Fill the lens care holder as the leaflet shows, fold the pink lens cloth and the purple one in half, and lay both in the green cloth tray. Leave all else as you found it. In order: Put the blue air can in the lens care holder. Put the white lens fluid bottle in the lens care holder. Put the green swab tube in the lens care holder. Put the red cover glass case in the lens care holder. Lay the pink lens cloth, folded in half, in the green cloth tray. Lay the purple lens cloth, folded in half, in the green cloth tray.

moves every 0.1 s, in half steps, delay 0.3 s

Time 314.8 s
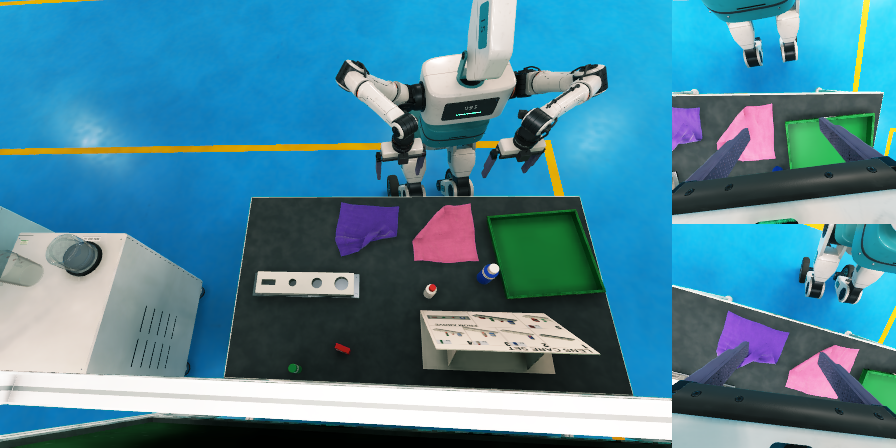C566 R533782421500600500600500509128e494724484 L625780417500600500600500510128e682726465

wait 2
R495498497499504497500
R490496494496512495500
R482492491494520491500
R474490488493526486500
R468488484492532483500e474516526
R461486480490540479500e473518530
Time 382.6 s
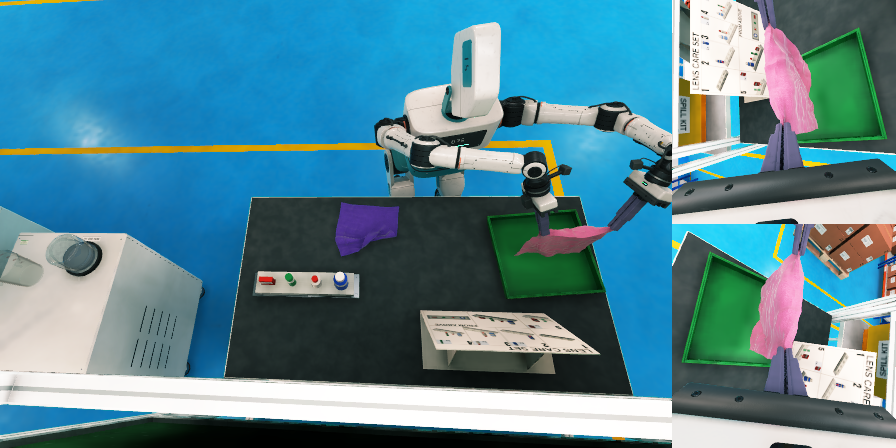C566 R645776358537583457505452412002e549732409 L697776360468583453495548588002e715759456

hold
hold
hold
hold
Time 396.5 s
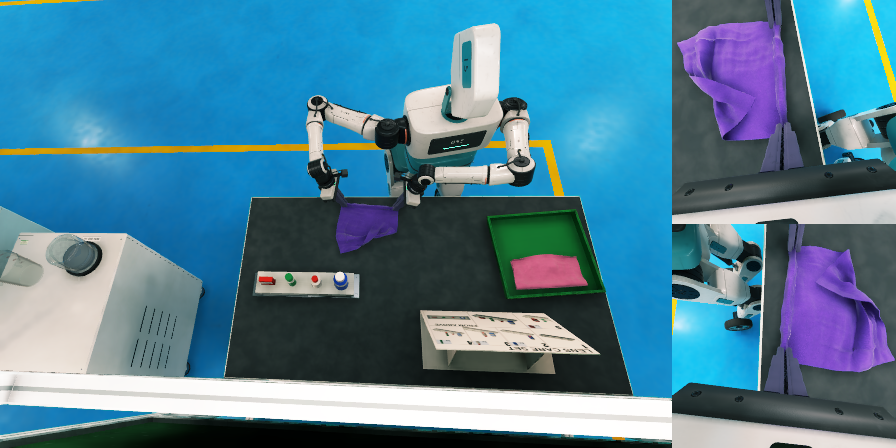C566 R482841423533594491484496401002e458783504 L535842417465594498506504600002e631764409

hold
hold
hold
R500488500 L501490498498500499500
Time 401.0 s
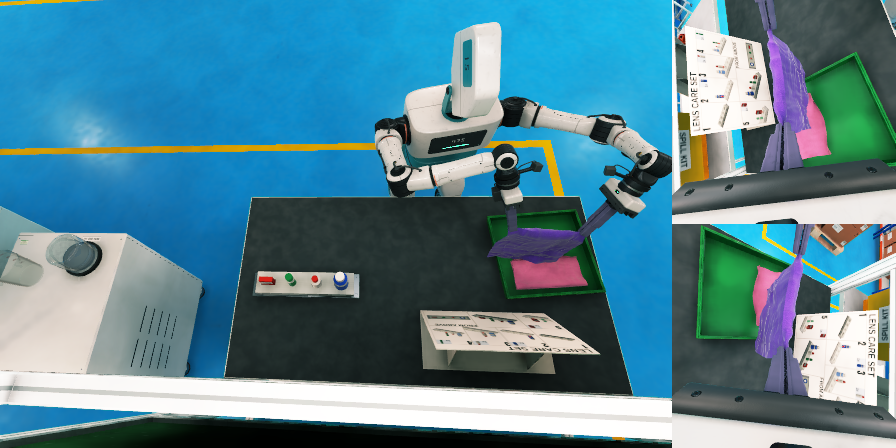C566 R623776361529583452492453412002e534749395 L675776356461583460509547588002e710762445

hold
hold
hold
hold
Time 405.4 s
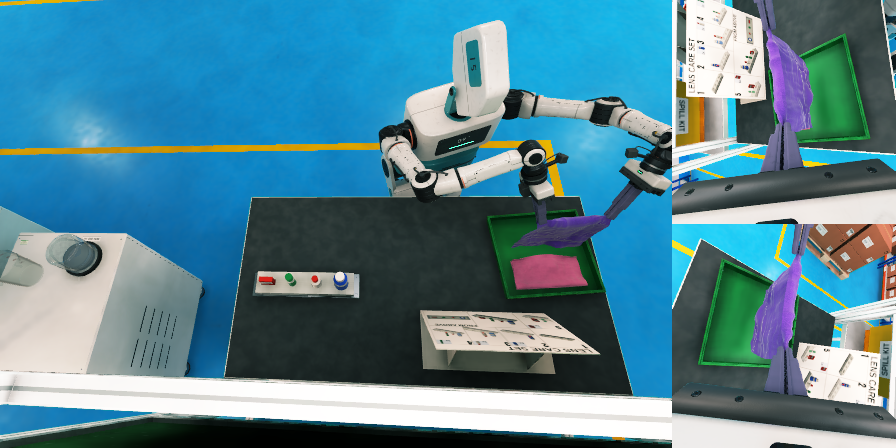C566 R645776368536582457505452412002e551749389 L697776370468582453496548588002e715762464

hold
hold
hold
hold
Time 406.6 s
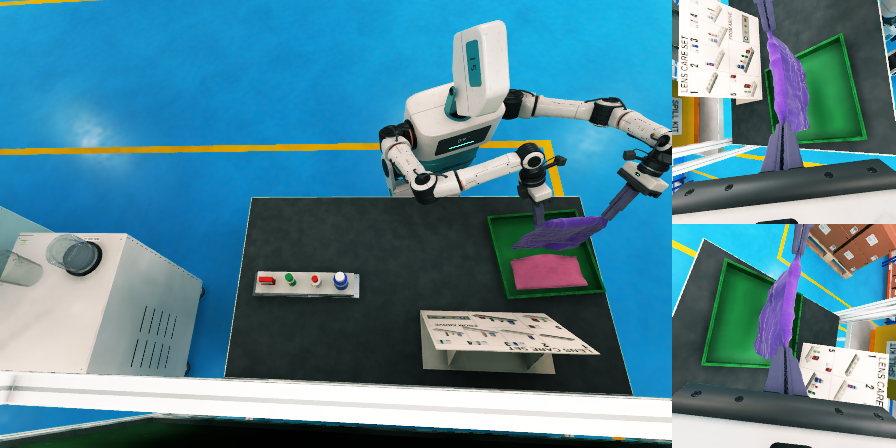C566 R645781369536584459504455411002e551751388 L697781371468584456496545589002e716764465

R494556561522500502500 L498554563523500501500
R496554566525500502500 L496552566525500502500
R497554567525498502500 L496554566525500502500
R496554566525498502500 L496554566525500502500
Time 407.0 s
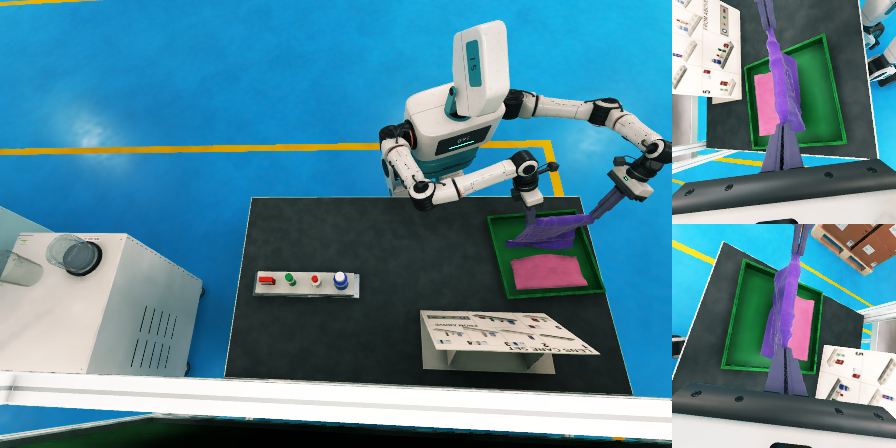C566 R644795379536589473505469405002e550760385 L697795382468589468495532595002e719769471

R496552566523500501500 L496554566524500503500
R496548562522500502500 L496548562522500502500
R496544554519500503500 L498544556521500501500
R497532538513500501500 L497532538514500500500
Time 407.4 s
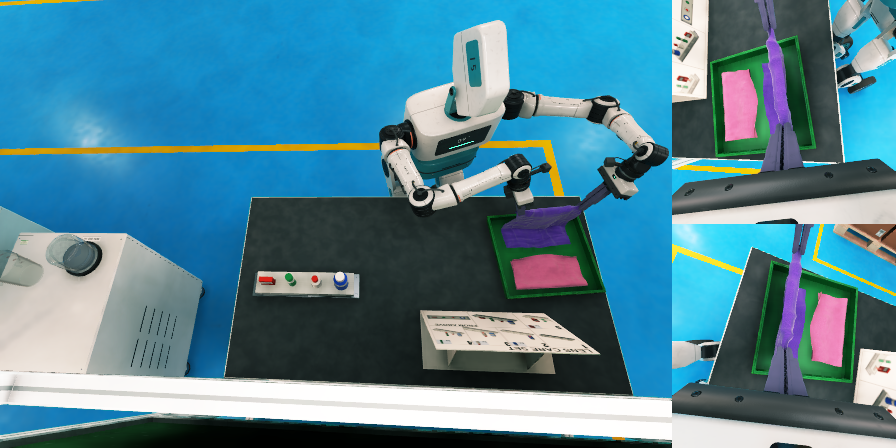C566 R643806391535593487506484401002e550765384 L696806394467593483494516599002e720772475

R498520525509500501500 L498520522509500501500
R500508512 L500508512
R501504503503500499500
R500500500
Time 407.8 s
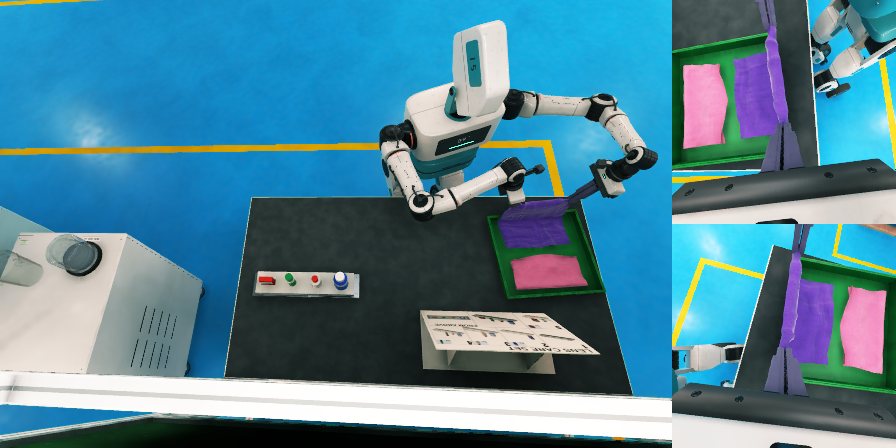C566 R643815403534594500506498400002e550772383 L695815406466594496494502600002e721775480

hold
hold
hold
hold
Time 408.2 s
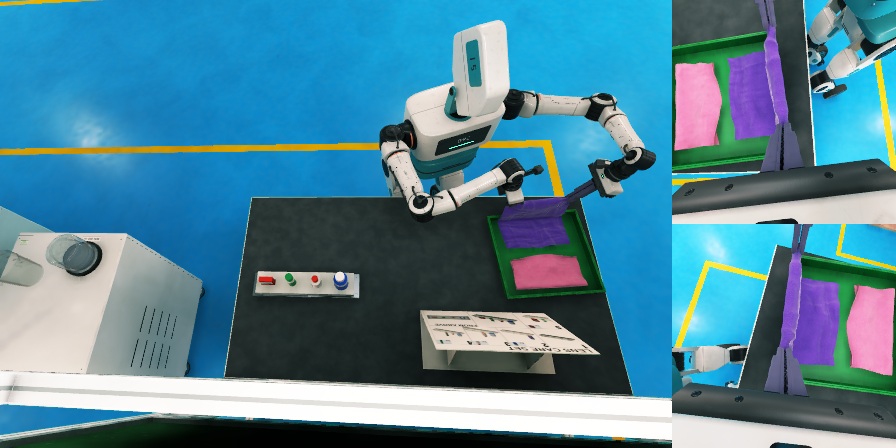C566 R643816405534594502505500400002e550773383 L695816408466594497494501600002e721775481

R501506491497500501500 L501504491
R500512481496498500500 L500510481496500500500
R500520462491498499500 L500522467491500499500e499500494
R500528448485498498500 L500530452485498498500
R502536442482498498500 L502536442482498498500
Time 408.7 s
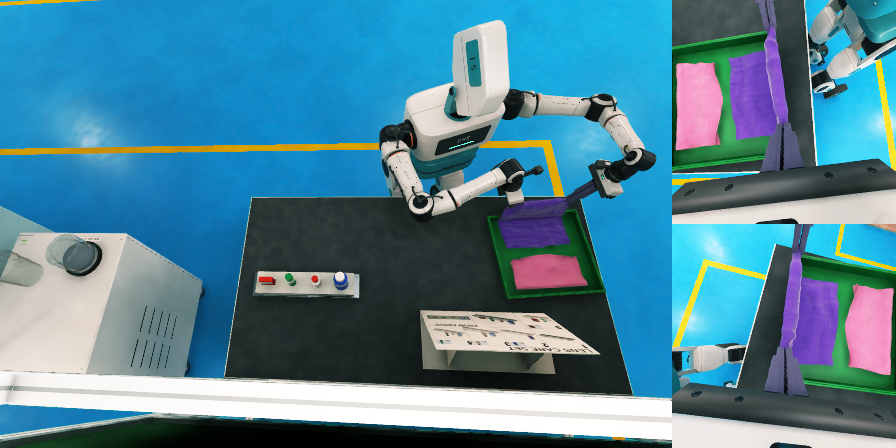C566 R643817403534594501506499400002e550773383 L695817406466594497494501600002e721775480

R503538440484500499500 L503540443482498498500
R502538444484500499500 L503538447484498499500
R502536449487500499500 L502534452487498499500
R503534454487500499500 L503534454487500499500
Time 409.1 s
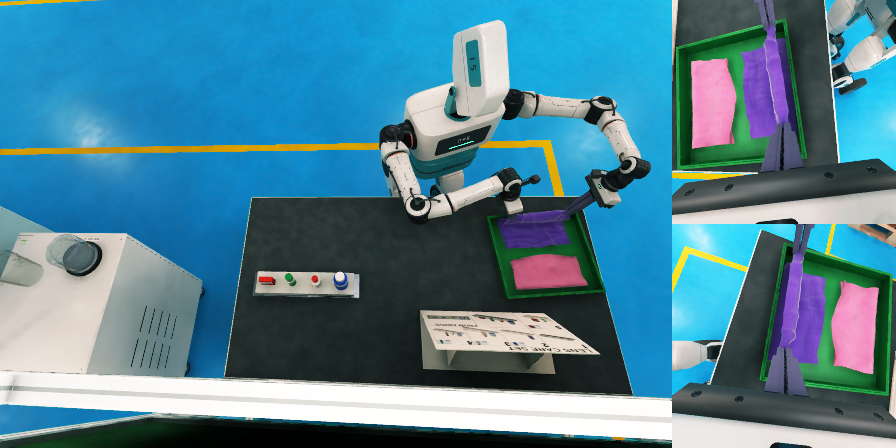C566 R643824392535593491507488401002e548775382 L695824396467593487494512599002e721777478

R502534456488500500500 L505534456487500499500
R504534457488500500500 L504536457488498500500
R503534459489500498500 L503534459488498500500
R503526469491500499500 L503526469491500499500
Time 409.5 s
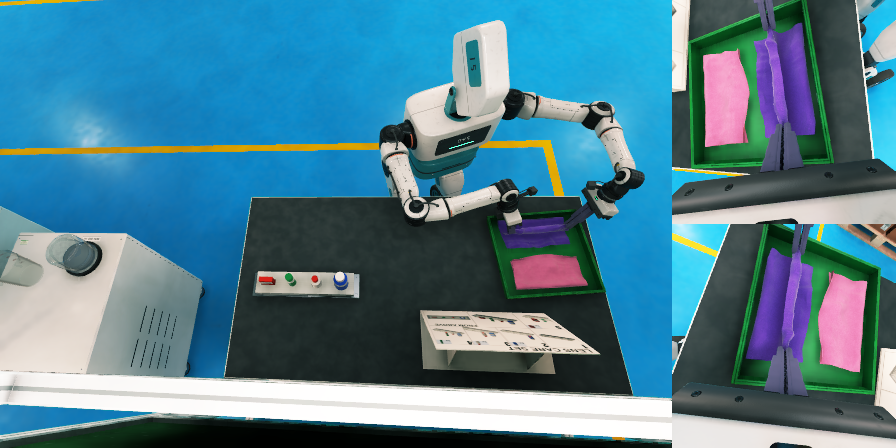C566 R644832381535592482507478403002e546778382 L696832385467592477493522597002e720780475

R501518479494500498518 L501516479494500498518
R502510489496500500500 L502508489
R500506496 L500506496
R501502491 L502504489
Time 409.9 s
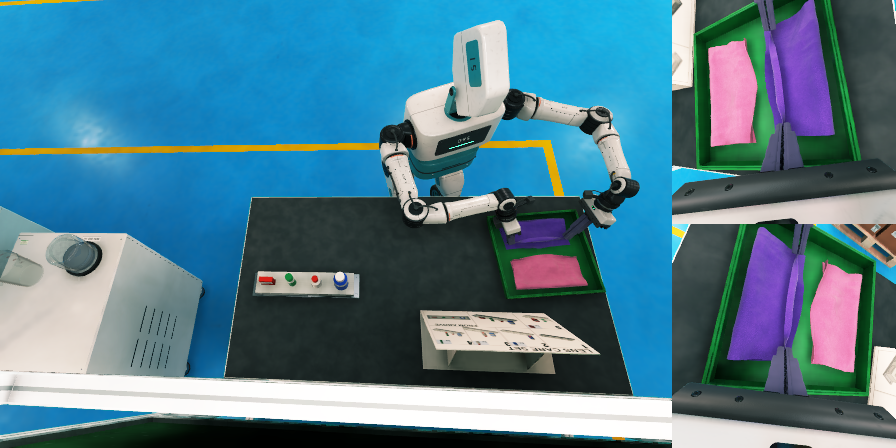C566 R644838373536590476507472404002e545782382 L696838377468590471493528596002e720783472

R501500479 L501502479
R502500468 L501500469
R502496463 L504496464
R501476472 L502476471
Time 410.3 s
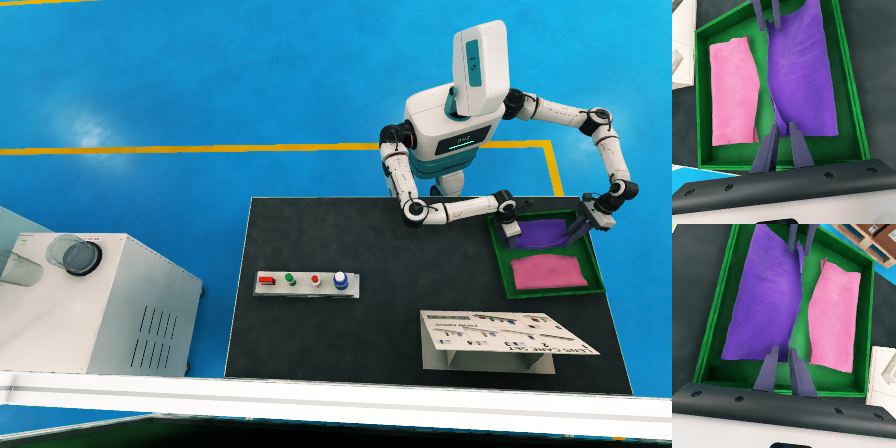C566 R644839371536590475507470405020e545782382 L697839375468590470493529595020e719783471

R501452487 L500452486e495476485
R496434509 L495434508
R492428528500500500540 L492426528500500500540
R486422544500500500540 L486422544500500500540
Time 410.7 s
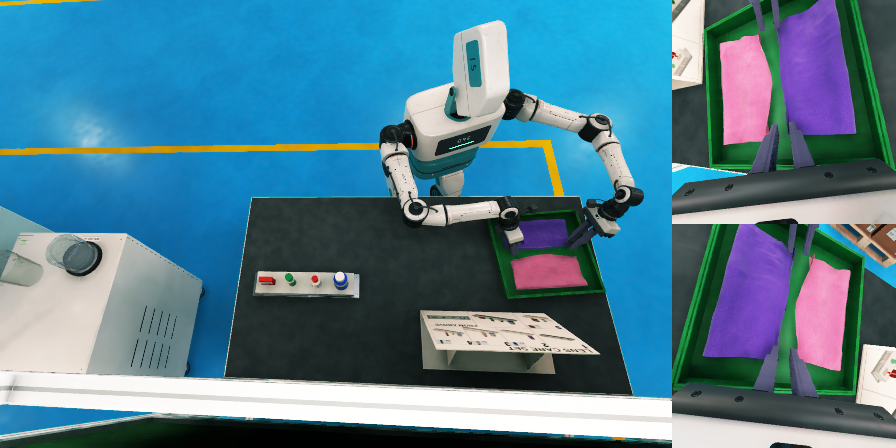C566 R645836365536590475507471405020e545781381 L697836368468590470493529595020e717783464

R484422551500500500540 L483422553500500500540
R484428551500500500540 L484428551500500500540
R486438544500500500540 L486438544500500500540
R491456530502500501540 L489456531502502501540
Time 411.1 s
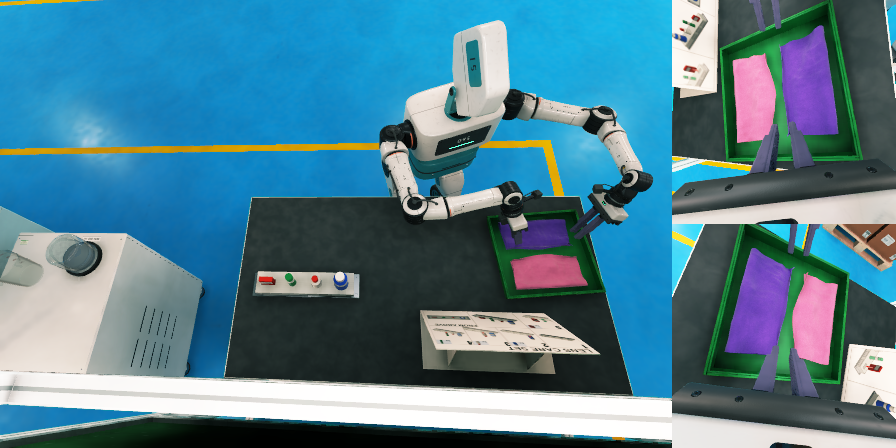C566 R642817373536590475507470405033e544771382 L694817377469590470493530595035e719776470

R494474517502500501540 L493474519501502503540
R497490508500500500534 L497490508502500501540
L501496503500500500540
R500500500 L500500500500500500540
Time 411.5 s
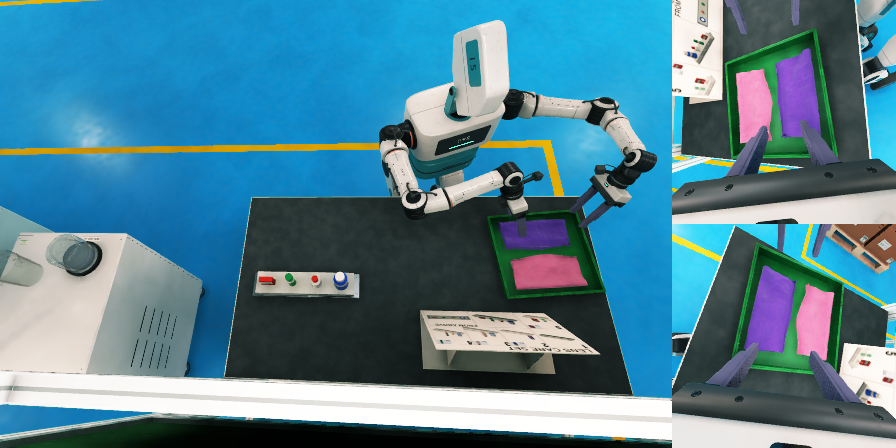C566 R640807380536590475507470405105e544766382 L692808384468590470493530595060e720773474

L500500500500500500540
L500500500500500500540
L500500500500500500529
hold
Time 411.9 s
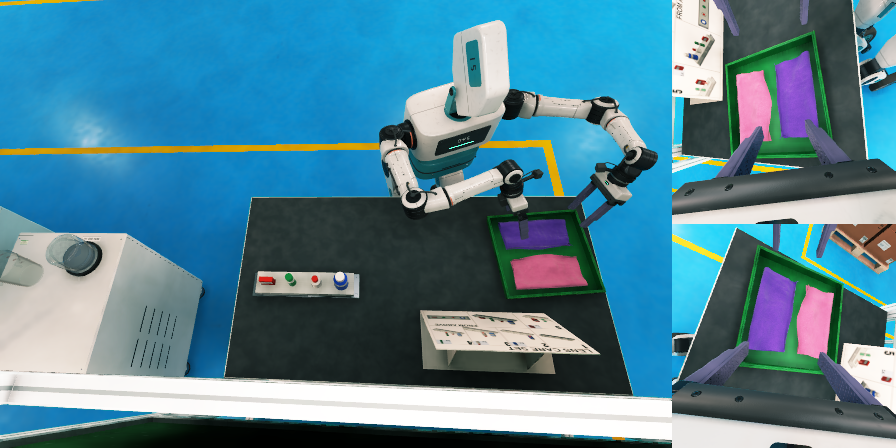C566 R640807381536590475507470405128e544765382 L692807385468590470493530595098e720773475

hold
hold
hold
hold
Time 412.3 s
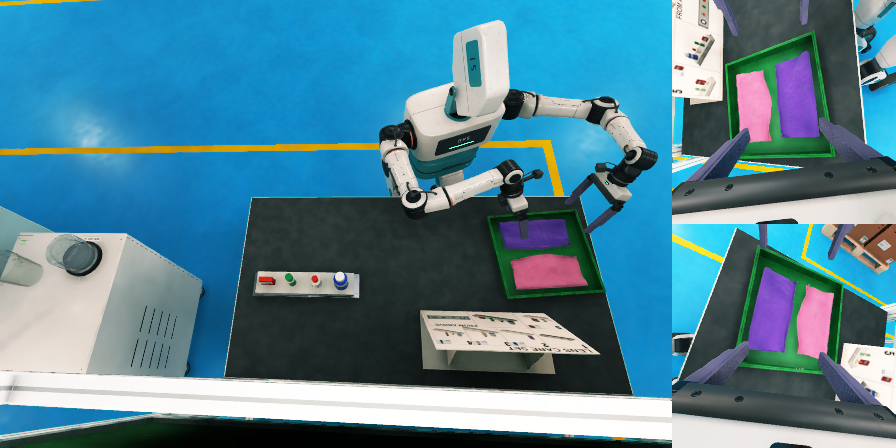C566 R640807381536590475507470405128e544765382 L692807385468590470493530595127e720773475

hold
hold
hold
hold
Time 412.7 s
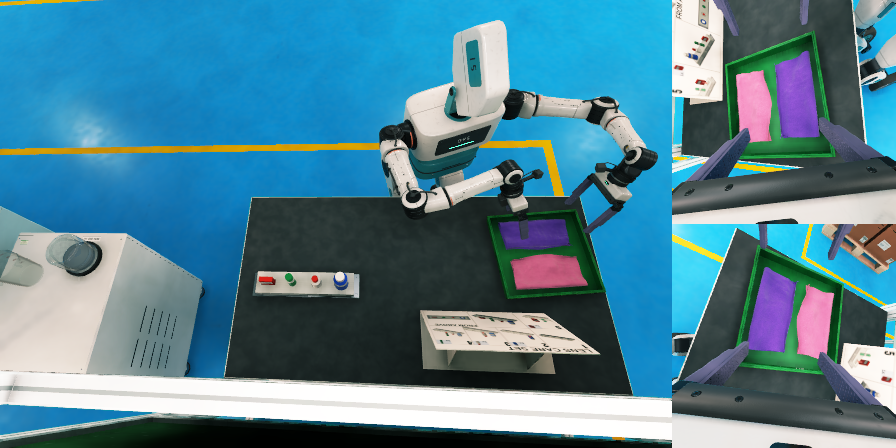C566 R640807381536590475507470405128e544765382 L692807385468590470493530595127e720773475

hold
hold
hold
hold
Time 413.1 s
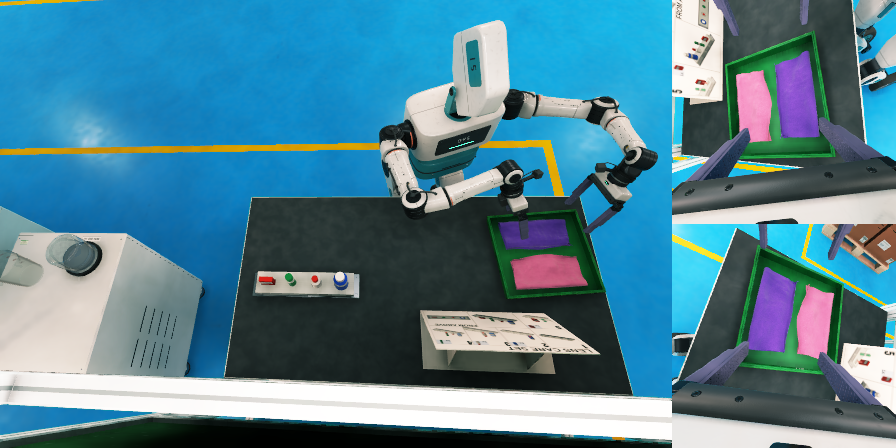C566 R640807381536590475507470405128e544765382 L692807385468590470493530595127e720773475

done
